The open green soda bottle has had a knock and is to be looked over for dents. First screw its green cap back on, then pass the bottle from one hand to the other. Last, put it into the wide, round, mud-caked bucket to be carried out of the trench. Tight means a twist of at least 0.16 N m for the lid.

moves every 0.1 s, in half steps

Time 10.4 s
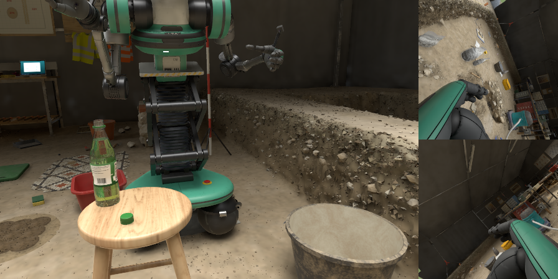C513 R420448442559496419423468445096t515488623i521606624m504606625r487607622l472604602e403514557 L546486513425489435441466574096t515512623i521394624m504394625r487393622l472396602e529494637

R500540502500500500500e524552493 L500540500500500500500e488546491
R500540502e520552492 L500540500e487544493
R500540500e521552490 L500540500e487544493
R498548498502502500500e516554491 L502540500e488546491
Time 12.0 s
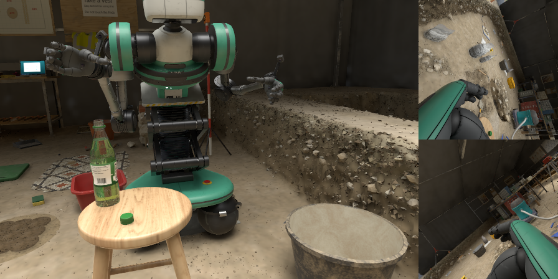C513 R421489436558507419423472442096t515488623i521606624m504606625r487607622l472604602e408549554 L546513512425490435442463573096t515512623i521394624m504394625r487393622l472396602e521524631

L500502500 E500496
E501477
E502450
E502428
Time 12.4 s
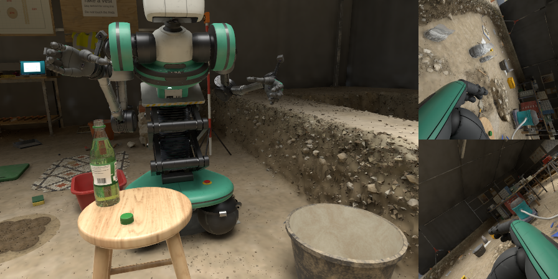C513 R421489436558507419423472442096t515488623i521606624m504606625r487607622l472604602e408549554 L546513512425490435442463573096t515512623i521394624m504394625r487393622l472396602e521524631

E502425
E501444
hold
hold
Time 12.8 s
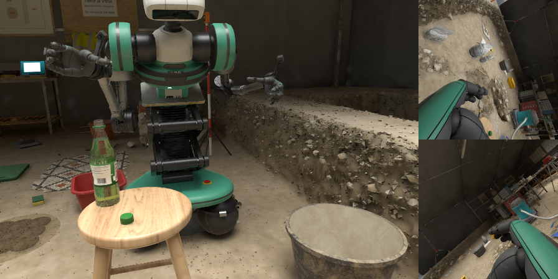C513 R421489436558507419423472442096t515488623i521606624m504606625r487607622l472604602e408549554 L546514512425490435442463573096t515512623i521394624m504394625r487393622l472396602e521524631

hold
hold
hold
hold
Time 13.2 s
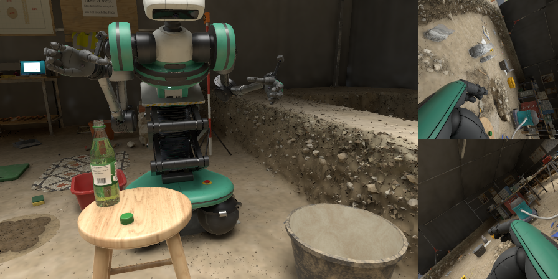C513 R421489436558507419423472442096t515488623i521606624m504606625r487607622l472604602e408549554 L546514512425490435442463573096t515512623i521394624m504394625r487393622l472396602e521524631

hold
hold
Ri501500500m501500500r500484501l500495502
Ri502500500r500456492l502471507
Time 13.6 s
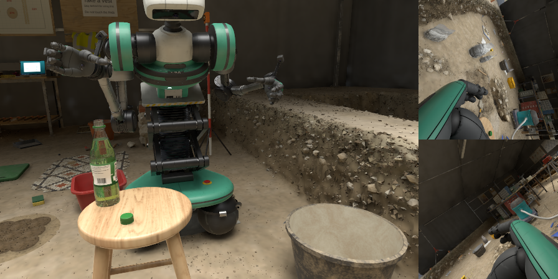C513 R421489436558507419423472442096t515488623i522605624m504606625r487596623l472600604e408549554 L546514512425490435442463573096t515512623i521394624m504394625r487393622l472396602e521524631

Ri502500500m502500500r502439465l506443491
Rr503454448l507443463
Rr502480459l504468453
Rr501497482l501494468
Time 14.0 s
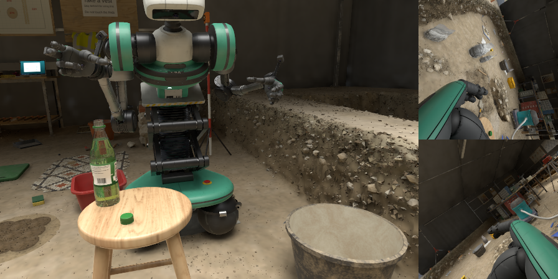C513 R421489436558507419423472442096t515488623i523606624m506606625r490540571l479538566e408549554 L546514512425490435442463573096t515512623i521394624m504394625r487393622l472396602e521524631

Rl500501489
R502500500t500501500m500499500r500501496l501501497 L500500500
R512504491503500503500e493500486 L495506493501502496500e518494502
R526508477511500507500i500498501m500499500l500500499e483500465 L492512482501504494500e540488505
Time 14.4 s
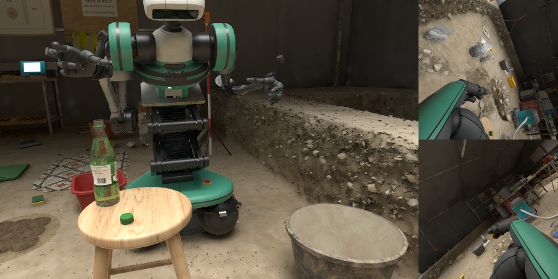C513 R423490435558510419424472442096t515489623i523605624m506606625r490540567l479539560e408549553 L546515511424492436442464573096t515512623i521394624m504394625r487393622l472396602e523523631

R544516459518500512500t500502501m500498500e471498440 L485518468500506490500e550494497
R560526446525500516500t500504501i500496501r500500499e458490416 L479524458501508486500
R565538441528500519500t500505501i500498500m500499500e452482405 L467524447500510482500
R563546441530500521500t500510502i500497501m500497501r500500498l500500499e474478408 L456522443501510480500
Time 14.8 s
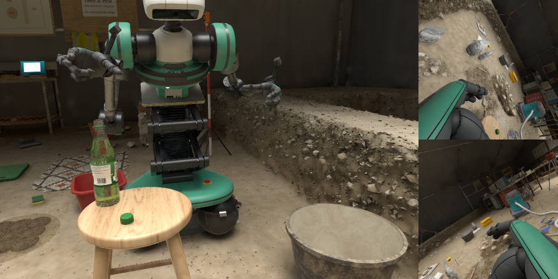C513 R435497423555531423426474437094t515494624i523601625m506604625r490540566l479539560e400547537 L540520501419500441443471577096t515512623i521394624m504394625r487393622l472396602e534524628

R560554446532500522500t500502500i501497500m500496500r500499500l501500500e494478419 L448518441501510480500
R556558451532500522500t500506501i500496501m500497500r500500499e502476427 L444514442501510480500r500501500
R549564458532500522500t500498499i500501499m500500499r500500501e508476438 L441510445501510480500i500501500m500501500
R544570461532500522500t500502500i500497500m500496500e520480449 L438506449503508480500
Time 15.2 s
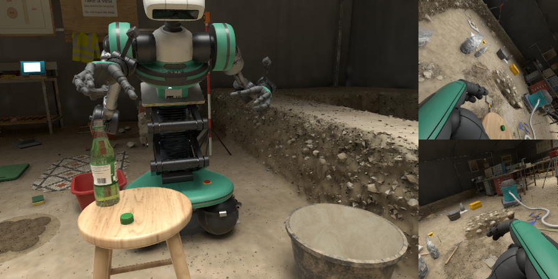C513 R444510414548554431429477433086t515498625i523599626m506601625r490540566l479539560e401542521 L529523489416511447446477581096t515512623i521395624m504394625r487394622l472396602e547527618

R538574468532500522500t500501499i500497499m500495500e526482459 L434502450503508480500
R533578473532500522500t500504500i500496500m500495500e517480461 L432500449500510482500t500499500l500501500
R528580478532500522500i500496500m500495500e516482465 L431500451500510482500
R522582483530500521500t500506500r500500499l500500499e514482466 L430500455501510480500
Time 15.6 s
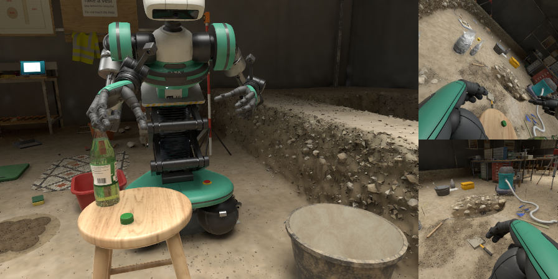C513 R451530408536578448432484428078t515501625i523593626m506594625r490540566l479539560e405538512 L513525477415525454449485585096t515511623i521395624m504395625r487394622l472397602e550535603

R517584488530500521500t500501500i501500500m500499500r500500499l499500500e511482470 L430498457501510480500l500501501
R512584492532500522500t500504500i500496500m500495500r500501500e502474466 L430496457501510480500t500499501i500501501m500502500r500502500l500503502
R507586497532500522500r500500501e503476468 L427498459501510480500t500500501i500500501m500501500r500501500l500501501
R500584500532500522500t500504500m500495500l501500500e514482476 L427500459501510478500t500499501i500501501m500501500r500501500
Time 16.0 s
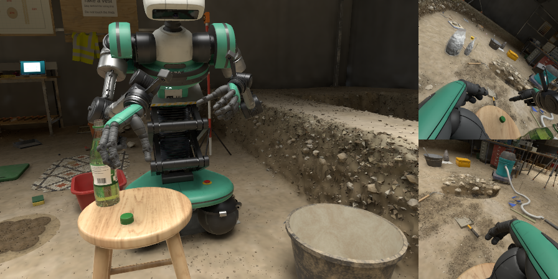C513 R453550407521592468434490426069t515505625i523589626m506589625r490540566l478539560e406533505 L497525468416538461454492589096t515511624i521395625m504396625r488396622l472398604e547542586

R497584505532500522500t500504500i500496500m500496500e511482478 L429502461501510476500t499500500i500501500r500499500l500498499
R493580511530500519500t500504500i500496500m500495500e508478475 L432504466501512476500t499500500
R487574513528500519500t500503500i500496500 L442508474501512478500t500501500i500499500
R486566515527500518500t500504500i500499500r500500499 L457510480500510482500t501500500
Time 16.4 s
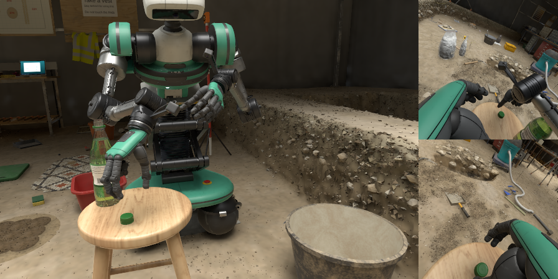C513 R450567410507599490435497424060t515510625i523585626m506584625r490540567l479539560e409529501 L484527461421552468461498592096t515511623i521396625m504396625r487395622l472397603e543544569

R489552514523500516500t501515499i500493500m500493499r500500497l500500498 L472508487499508485500
R490534510516500512500t500501500i500497500m500499500r500500499l500501500 L481506494500506490500
R494516507r500500501l500500501 L490502498
R497504503502500502500l500500501 L498500500500500498500
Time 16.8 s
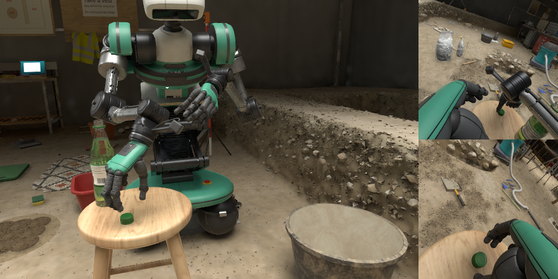C513 R448574412500600500435500424054t515513625i523581626m506582625r490540566l479539560e412528500 L480528460423557471464500593096t515510624i521396625m504396625r487395622l472397603e542543564

hold
R500498500
hold
hold
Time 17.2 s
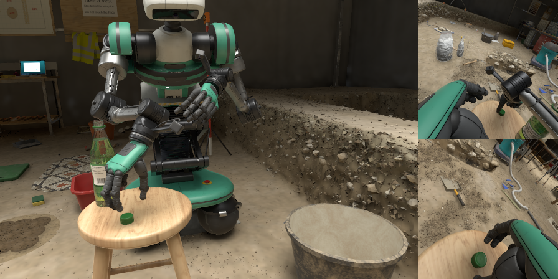C513 R448574412500600500435500424056t515511625i523582626m506583625r490540566l479539560e412528500 L480528459424558471464500593096t515510624i521396625m504396625r487395622l472397603e542543564

L500498502
hold
R500498502
hold
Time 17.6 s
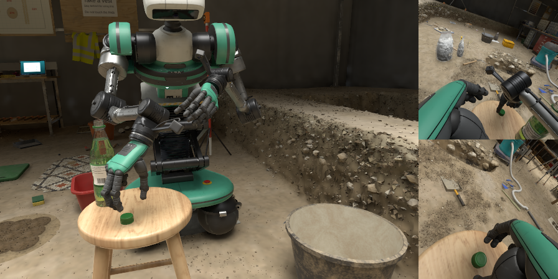C513 R448573412500600500435500424056t515511625i523582626m506583625r490540566l479539560e412528500 L480528460424558471464500593096t515510624i521396625m504396625r487395622l472397603e542543564

hold
R496508501t500502500i500499500m500498500
R490516500t500505500i500498500r500500499
R487520501t501516498i500493499m500493499r500500498l500500498
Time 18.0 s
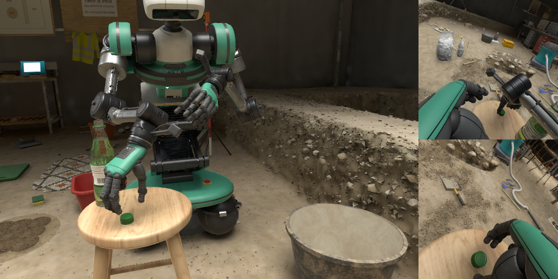C513 R446576412500600500435500424051t515515625i523580626m506581625r490540566l479539560e412529500 L480528460424558471464500593096t515510624i521396625m504396625r487395622l472397603e542543564

R490516500t500502500i500499500m500499500r499500500l501500500
R496508501i501500500m500499500r500500501l500500501 L500498502
Ri500502500l500500501
hold
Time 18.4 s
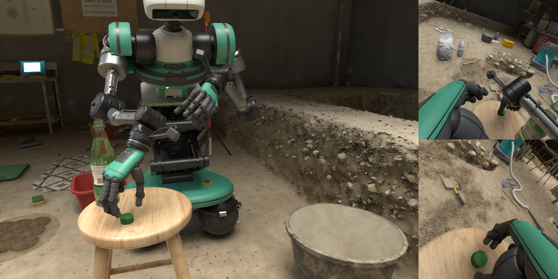C513 R445578412500600500435500424048t515516625i524579625m506579625r490540566l479539560e411529501 L480528460424558471464500593096t515510624i521396625m504396625r487395622l472397603e542543564

hold
R500502500i500499500
R500506500
R500508500t500503500
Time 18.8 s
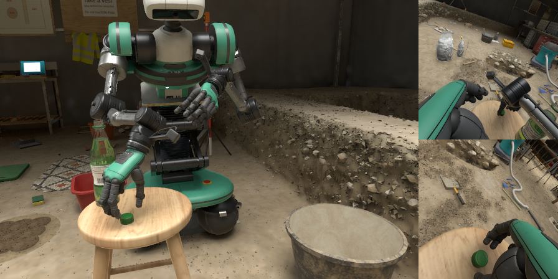C513 R445579412500600500435500424048t515515625i524578625m506579625r490540566l479539560e411529501 L480528460424558471464500593096t515510624i521396625m504396625r487395622l472397603e542543564

R500508500t500501500i500499500m500499500
R500508500t500502500
R500508500t500507499i500496500m500497500r500500498l500500499
R500510502t500501500i500499500m501500500r499500500l501500500
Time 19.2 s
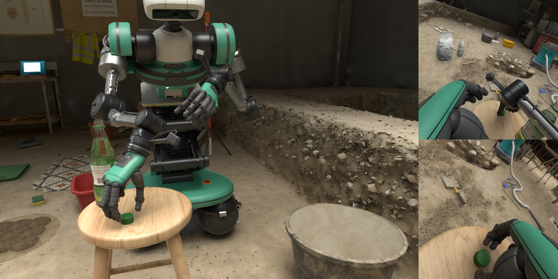C513 R445581412500600500435500424041t515520624i524576625m506577625r490540565l478539559e412529501 L480528460424558471464500593096t515510624i521396625m504396625r487395622l472397603e542543564

R500510502t500507499i500497500m500497500r500500499l500500499
R500506500t500499500i500499500m500498500r500500501l500500501
Rt500503500i500498500l501500500
Rt500497500l501500500
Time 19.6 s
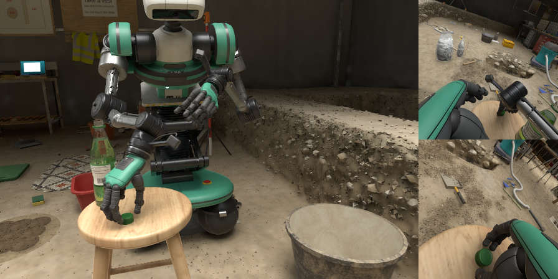C513 R445582412500600500435500424038t515522624i524574625m506575625r490540566l479539560e412530501 L480528460424558471464500593096t515510624i521396625m504396625r487395622l472397603e542543564

Rt500501500i500498500m500498500
Rt500504500i500495500m500496500
Rt500504500m500496500
Rt500504500i500495500m500496500
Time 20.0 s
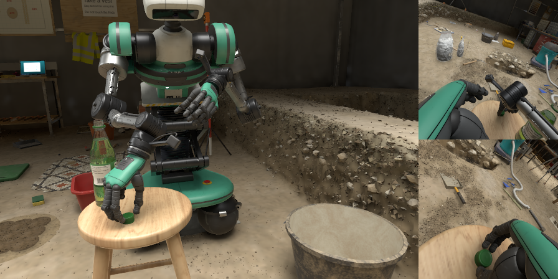C513 R445582412500600500435500424030t515525624i524569625m506571625r490540566l479539559e412529501 L480528460424558471464500593096t515510624i521396625m504396625r487395622l472397603e542543564

Rt500503500i500496500m500496500
Rt500503500i500496500m500496500
Rt500499500i500495500m500498500
Rt500508498i500497499m500497499r500500499
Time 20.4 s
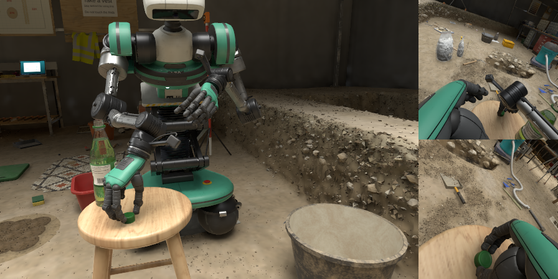C513 R445582412500600500435500424027t515525624i524566626m506568625r490540566l479539559e412529501 L480528460424558471464500593096t515510624i521396625m504396625r487395622l472397603e542543564

Rt501519495i499493498m500493497r500500497l500500498
Rt503527492i498490497m500490496l500500497
Rt503524492i498489497m500489496r500500497
Rt502524492i498487496m500487495r500500497l501500497
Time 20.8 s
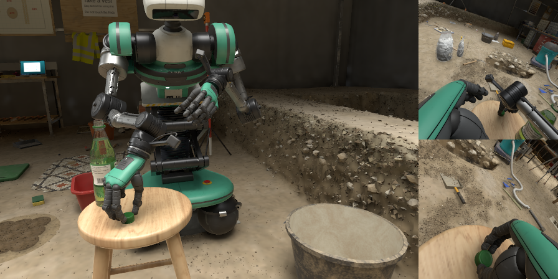C513 R445582412500600500435500424024t516528624i524566625m506568625r490540563l479539557e412529501 L480528460424558471464500593096t515510624i521396625m504396625r487395622l472397603e542543564

Rr500500497
Rr500500497l501501498
Rr500500497l500500498
R502494502t503528489i498486495m499485494l500500498
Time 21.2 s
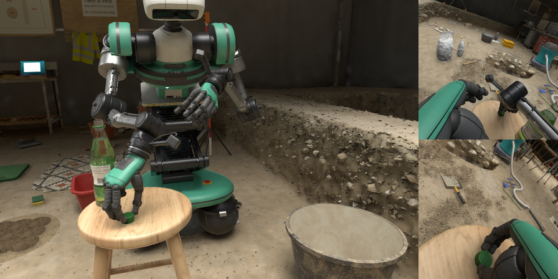C513 R445582412500600500435500424023t515528624i524565625m507568625r490540559l479540554e412529501 L480528460424558471464500593096t515510624i521396625m504396625r487395622l472397603e542543564

R500478502t503531488i498484495m499484494r500501498l500500498
R498458500t504531487
R498432502500492500500l500501499
R497414505500482500500i497484494r499501499e465492492
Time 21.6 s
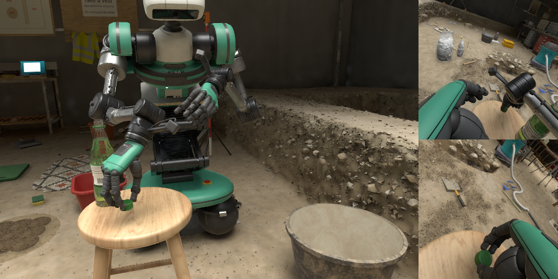C513 R445573412500600499436500423023t516529624i525565625m506568625r491540558l479540552e410529501 L480528460424558471464500593096t515510624i521396625m504396625r487395622l472397603e542543564

R492412508500472500500 L496500499
R491418510500466500500 L492502498
R491422512500464500500m500483493r500501499l500501499 L490504498
R491424512500464500500 L490504498
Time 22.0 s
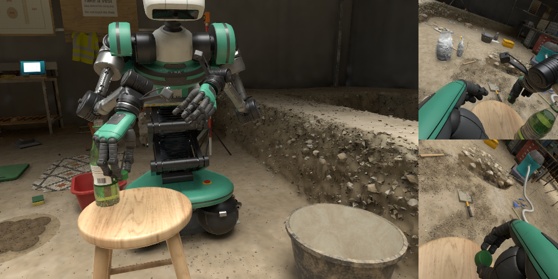C513 R444553415500600499459499409023t516529624i524565625m506568625r490542556l478541551e401528500 L479529459424558471464500593096t515510624i521396625m504396625r487395622l472397603e541544564

R491424512500462500500 L488504497
R491424510500462500500 L485504494
R491424510500464500500 L483506494
R491424510500464500500e468476487 L483508494
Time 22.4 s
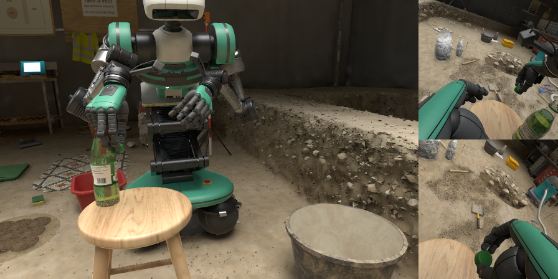C513 R442537417500600500486500401023t516529624i524565625m507568625r490542556l478542551e393525499 L476530458424558471464500593096t515510624i521396625m504396625r487395622l472397603e539544562

R491426510500464500500e471472485 L481508496
R491428512500462500500 L479508493
R491436512500462500500 L477508493e492500490
R491450512500464500500 L475510492e490502490
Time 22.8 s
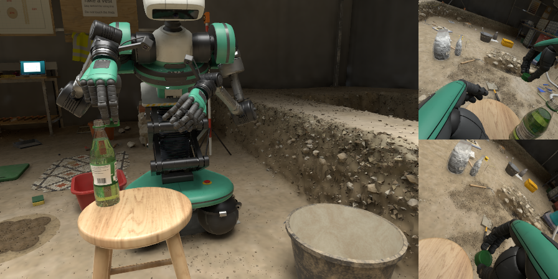C513 R440523420500600500514500401023t516529624i524565625m507568625r490542556l478542551e387519496 L471532456424558471464500593096t515510624i521396625m504396625r487395622l472397603e536545561

R491462512500464500500 L476510490
R491472514500464500500 L473510492
R489478514500464500500 L475510492e497498487
R491482514500462500500 L475510492e510492482
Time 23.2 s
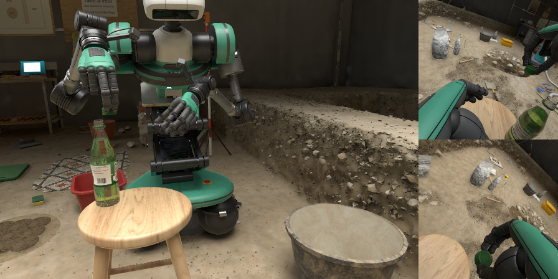C513 R439518422500600500537500407023t516529624i524565625m507568625r490542556l478542551e383517496 L466535454424558471464500593096t515510624i521396625m504396625r487395622l472397603e533545558

R491486514500462500500 L476512490e502494484
R491490514500464500500 L475510492e491498488
R489494514500464500500 L475512492e495498485
R489494514500464500500 L475512492e504494481
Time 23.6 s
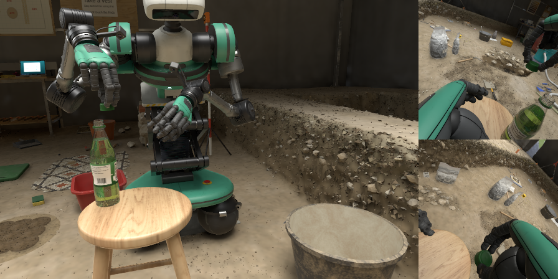C513 R436516425500600500564500423023t516529624i524565625m507568625r490542556l478542551e379516497 L460538452424558471464500593096t515510624i521396625m504396625r487395622l472397603e533544555

R490496516500464500500 L476510490e500494482
R490496516500464500500 L476510490e500492482
R490498516500464500500 L473510492e505490479
R491500514500464500500 L475512492e508490475
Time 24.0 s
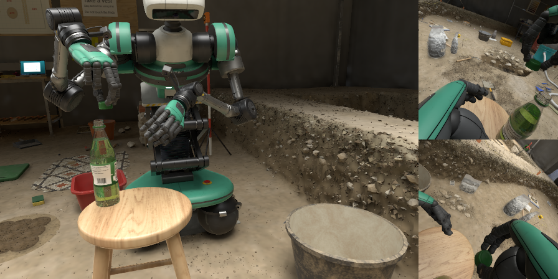C513 R434515429500600500582500443023t516529624i524565625m507568625r490542556l478542551e377515498 L454540450424558471464500593096t515510624i521396625m504396625r487395622l472397603e534542550

R489502514500462500500 L477512493500502500500e503492478
R488500516500462500500 L477510493e498494483
R490500516500464500500 L477508493e491496488
R490502516500464500500 L479508493e486500491
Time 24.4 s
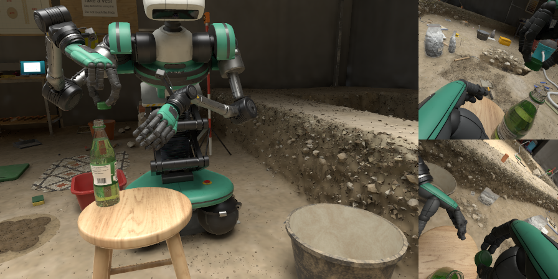C513 R432516432500600500595500468023t516529624i524565625m507568625r490542556l478542551e376514498 L449542448423558471465500594096t515510624i521396625m504396625r487395622l472397603e533541546

R490502516500464500500 L481508494e483502494
R490502516500464500500 L483506494e485500494
R490500516500462500500 L485504494e487500495
R490502516500462500500e495484493 L486504497e488500497
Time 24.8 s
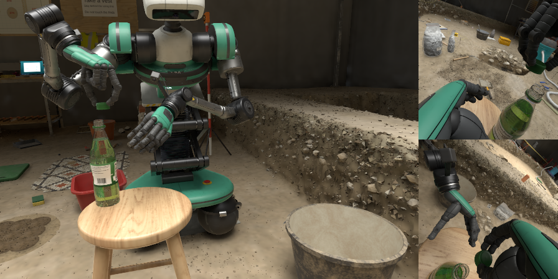C513 R430516435501600499600499496023t516529624i524565625m507568625r490542556l478542551e377512497 L446544446423557471465500594096t515510624i521396625m504396625r487395622l472397603e530541545

R490506516500466500500e485478494 L488506497e490500498
R488506516500470502500e480476499 L490504498e490500498
R488512518500480500500e476484505 L492502498e493500496
R490516516500490500500e477496511 L492502498
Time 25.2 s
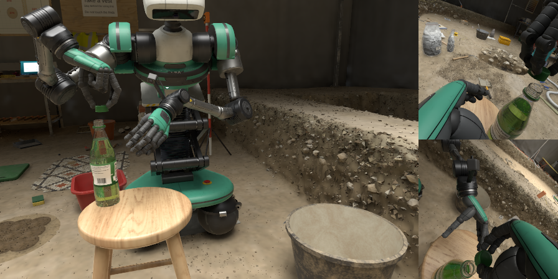C513 R428518438500600500599500514023t516529624i524565625m507568625r490542556l478542551e373508497 L444545446423558471465499594096t515510624i521396625m504396625r487395622l472397603e528541544

R493512511e488500509
hold
hold
R500500502502500500500
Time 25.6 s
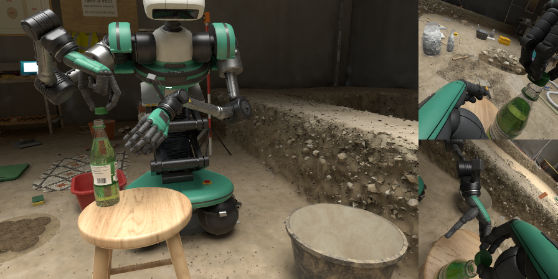C513 R427519439500600500599500516023t516529624i524565625m507568625r490542556l478542551e371508498 L443545446423558471465500594096t515510624i521396625m504396625r487395622l472397603e527541544

hold
hold
L491506494i500501500r500501500l500501500
L478516487t500499500m500501500r500502500l500501501
